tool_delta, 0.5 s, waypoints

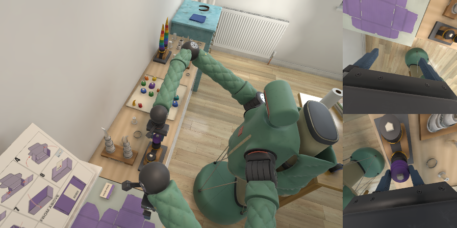R 14 936 594, 0 100 0, -96 0 28, 47. L 7 753 213, 0 100 0, 23 0 97, 110. Base. Camera 1102, 8 77 63, 100 -10 0

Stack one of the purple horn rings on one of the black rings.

R500500507500500500490 L500500500 B500500500
